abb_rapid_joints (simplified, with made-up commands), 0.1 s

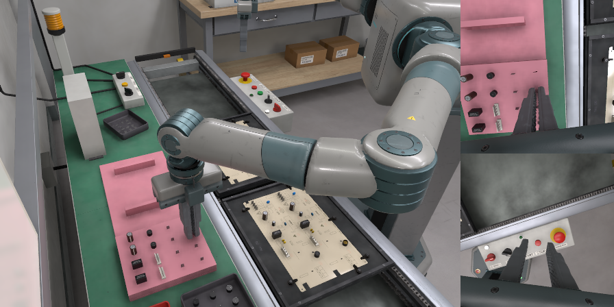R joints 94 52 -81 119 -82 99 -113, 516 -257 152, 0 0 -100, 2 -100 0, 36. L joints 87 66 -91 89 -91 87 -37, 599 519 40, 0 0 -100, -86 -51 0, 6. Torso joints 616. Base. Camera 491 1034 662, 4 -79 -62, -100 -6 1
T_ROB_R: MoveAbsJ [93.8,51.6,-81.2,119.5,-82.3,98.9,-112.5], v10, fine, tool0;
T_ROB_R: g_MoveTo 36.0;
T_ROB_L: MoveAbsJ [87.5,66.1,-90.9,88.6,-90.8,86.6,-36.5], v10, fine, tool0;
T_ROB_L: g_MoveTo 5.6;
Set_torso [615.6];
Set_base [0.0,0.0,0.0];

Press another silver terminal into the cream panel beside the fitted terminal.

T_ROB_L: MoveAbsJ [88.9,65.7,-90.2,91.2,-90.3,88.7,-33.6], v150, fine, tool0;
T_ROB_L: g_MoveTo 0.3;
Set_base [-0.1,0.0,0.0];
